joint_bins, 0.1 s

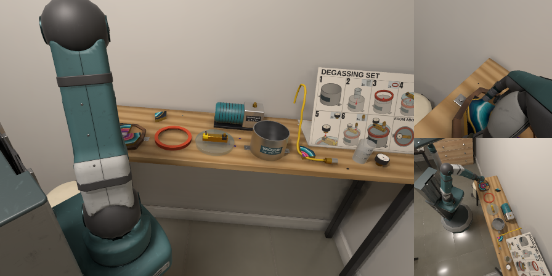R joints -63 11 131 -1 22, 254 435 38, -17 17 -97, 70 71 0, 43, tips 15 7 125, 15 86 126, 6 45 63. Torso joints 482. Camera -74 -358 610, 61 53 -59, 69 -73 6

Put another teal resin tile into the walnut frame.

128 128 129 127 128 74 128 128 128 128 128 128 128 128 128 128
